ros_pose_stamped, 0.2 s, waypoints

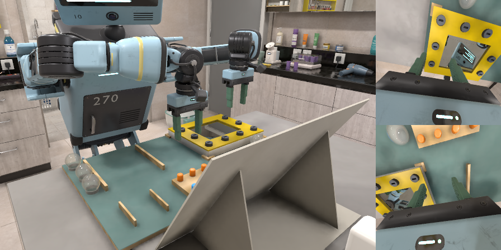R 486 65 100, 1 1 -100, 5 -100 -1, 64. L 406 330 127, 0 0 -100, 6 -100 0, 57. Base. Camera 1111 -360 420, -77 52 -37, 56 83 0
right_pose: {position: {x: 0.4860, y: 0.0649, z: 0.0998}, orientation: {x: -1.000, y: -0.026, z: -0.003, w: 0.006}}
right_gripper: {position: 0.0636}
left_pose: {position: {x: 0.4061, y: 0.3301, z: 0.1273}, orientation: {x: -1.000, y: -0.028, z: 0.001, w: 0.001}}
left_gripper: {position: 0.0573}
base: {forward: 0.0000, left: 0.0000, turn_left: 0.000}

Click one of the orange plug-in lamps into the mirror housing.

right_pose: {position: {x: 0.5248, y: 0.0283, z: 0.0994}, orientation: {x: -1.000, y: -0.026, z: -0.003, w: 0.002}}
left_pose: {position: {x: 0.4060, y: 0.3301, z: 0.1267}, orientation: {x: -1.000, y: -0.028, z: 0.002, w: 0.001}}
